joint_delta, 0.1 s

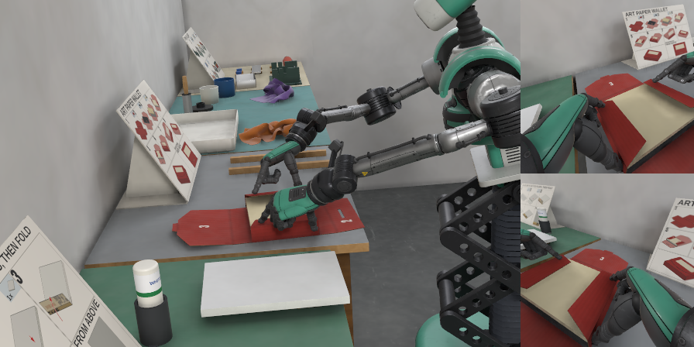R joints 74 11 -71 85 46 -45 55, 563 195 39, -7 52 -85, 90 41 17, 71, tips 9 -11 123, 16 108 123, 6 44 75, -10 40 66, -21 39 59. L joints 70 101 -77 111 116 -18 5, 505 390 36, 20 -47 -86, -98 -13 -16, 72, tips 9 11 123, 16 -107 123, 6 -44 75, -10 -40 66, -21 -39 60. Torso joints 166. Base. Camera 236 1759 618, 22 -92 -31, -98 -20 -8

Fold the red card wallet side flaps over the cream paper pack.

R473531500583452469553501t509498500i499501499m500500500r500500500l500500501 L495552478563508529496500t510502500i498503501m500500500r500500500l500500500 B500500500
